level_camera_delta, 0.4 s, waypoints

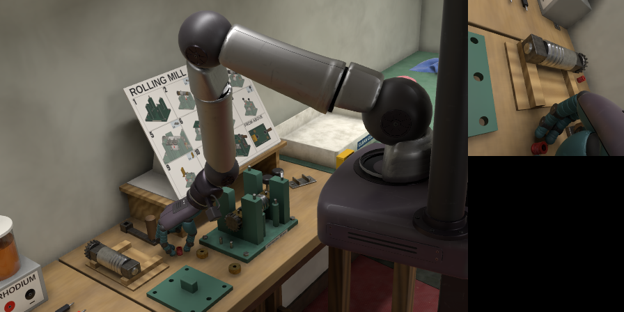R -179 780 1188, -2 98 19, -100 0 -10, 19, tips 15 30 124, 24 63 125, 6 64 125, -10 40 66, -22 39 59. Camera 798, -3 42 91, 100 6 0

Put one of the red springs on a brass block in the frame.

R500500500500500500487t500507500i500492500m500493500r500500500l500500500
